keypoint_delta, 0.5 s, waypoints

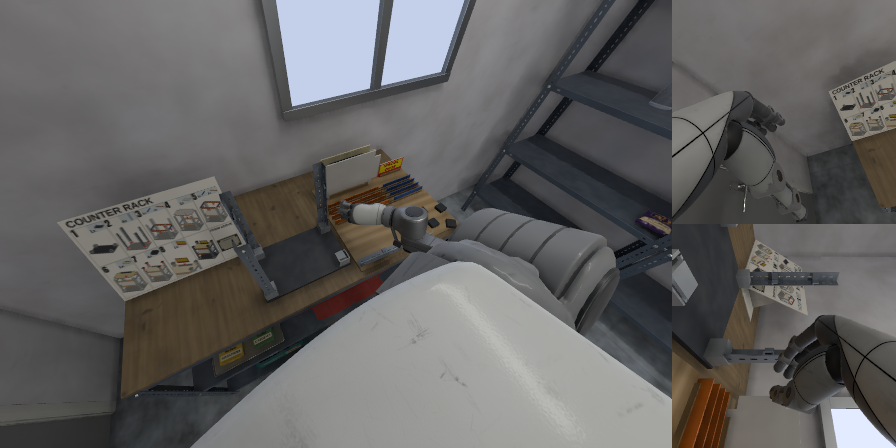R 47 602 511, -36 53 77, -93 -28 -25, 18, tips 16 33 134, 24 67 136, 7 68 135, -11 68 132. L -651 158 -9, 0 100 0, 67 0 -74, 104, tips 9 10 133, 25 -112 135, 7 -113 135, -11 -113 131. Base. Head -42 53. Camera 1591, 0 80 60, 100 0 0

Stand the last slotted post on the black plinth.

R532491535539572429542565466t500500500i500500500 L500500500 B500500500
